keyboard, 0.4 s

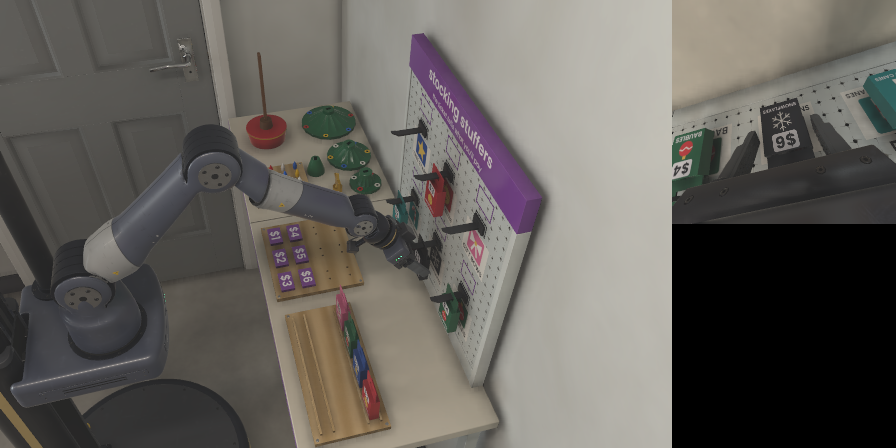R 182 1047 933, 62 77 15, -24 0 97, 72. Base. Camera 1177, 0 71 71, 100 0 0

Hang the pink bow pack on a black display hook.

> a8 r6 s1 x1
